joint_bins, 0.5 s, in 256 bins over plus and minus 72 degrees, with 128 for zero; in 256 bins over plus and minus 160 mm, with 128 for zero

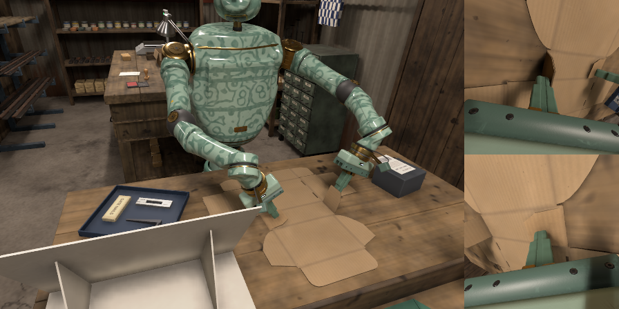R joints 68 12 -51 48 103 -92 50, 624 -80 21, 1 51 -86, -2 -86 -51, 0. L joints 79 25 -73 57 118 -85 47, 625 138 55, 4 -45 -89, -5 -89 45, 0. Torso joints 288. Base. Camera 1202 -438 583, -82 31 -48, 35 94 2

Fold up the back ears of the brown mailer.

128 128 128 129 127 129 128 0 124 114 125 117 124 141 122 0 128 128 128 128
